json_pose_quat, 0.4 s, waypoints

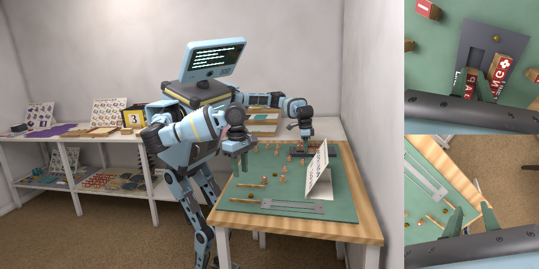R 540 -374 214, 0 1 -100, -14 -99 -1, 36. L 505 327 47, 2 0 -100, -39 92 -1, 19. Base. Camera 1054 -1118 633, -64 71 -29, 76 64 -11
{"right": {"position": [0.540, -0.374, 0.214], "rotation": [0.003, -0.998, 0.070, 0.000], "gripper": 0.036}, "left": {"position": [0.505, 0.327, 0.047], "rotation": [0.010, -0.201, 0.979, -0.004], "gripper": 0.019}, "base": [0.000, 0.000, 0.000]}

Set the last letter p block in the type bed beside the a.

{"right": {"position": [0.540, -0.373, 0.214]}, "left": {"position": [0.504, 0.328, 0.046], "rotation": [0.009, -0.202, 0.979, -0.003], "gripper": 0.031}}
